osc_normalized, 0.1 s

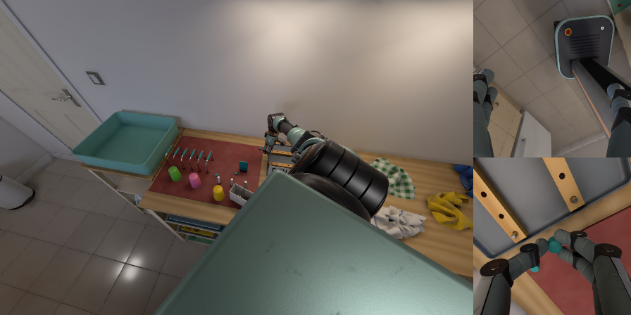R 353 -690 939, 1 0 -100, -2 100 0, 7, tips 0 -12 146, 12 10 147, -12 13 146. L 134 256 950, -4 -3 -100, -16 -99 4, 126, tips 0 75 145, 12 -74 147, -12 -74 147. Base. Head -50 51. Camera 82 -66 1682, 41 -48 -77, -77 -64 -1

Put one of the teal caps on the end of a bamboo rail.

[0.010, 0.005, -0.001, 0.000, 0.000, 0.000, 1.00, 0.000, 0.000, 0.000, 0.000, 0.000, 0.000, 0.000, 0.000, 0.000, 0.012, 0.004, -0.002, 0.000, 0.000, 0.000, -1.00, 0.000, 0.000, 0.000, 0.000, 0.000, 0.000, 0.000, 0.000, 0.000, -0.024, 0.000, -0.013, 0.000, 0.000]
